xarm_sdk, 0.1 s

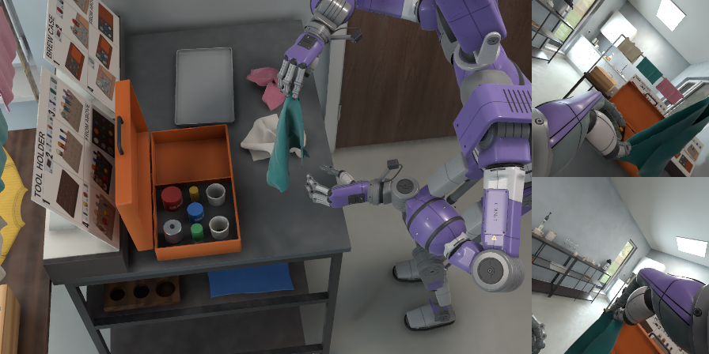R 507 22 1213, 37 44 -82, 52 63 58, 0, tips 13 40 125, 22 49 125, 4 50 126, -12 47 122. L 456 114 1007, 57 -81 -17, -82 -58 0, 30, tips 15 -25 124, 21 -69 125, 4 -70 125, -12 -70 122. Base. Camera 688 1182 2507, -6 -58 -81, -99 12 -2
right.set_servo_cartesian([507.4, 22.0, 1212.7, 144.7, 0.1, 140.6])
right.set_gripper_position(0)
right.move_thumb(13.3, 39.8, 124.7)
right.move_index(22.1, 49.0, 125.2)
right.move_middle(4.3, 50.1, 125.8)
right.move_ring(-12.4, 47.1, 121.9)
left.set_servo_cartesian([456.4, 114.1, 1007.2, -180.0, -80.3, -54.8])
left.set_gripper_position(265)
left.move_thumb(15.2, -24.5, 124.2)
left.move_index(21.2, -69.3, 125.5)
left.move_middle(3.8, -69.7, 125.2)
left.move_ring(-12.1, -69.9, 121.8)
base.move(0.0, 0.0, 0.0)

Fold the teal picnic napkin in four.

right.set_servo_cartesian([507.2, 22.3, 1212.5, 144.7, 0.1, 140.6])
right.move_thumb(18.5, 71.1, 109.7)
right.move_index(18.9, 31.0, 115.9)
right.move_middle(5.0, 40.5, 121.1)
right.move_ring(-12.4, 47.3, 121.9)
left.set_servo_cartesian([460.1, 107.1, 1006.9, -179.9, -80.1, -54.9])
left.move_thumb(15.3, -23.8, 124.8)
left.move_index(21.1, -69.7, 125.2)
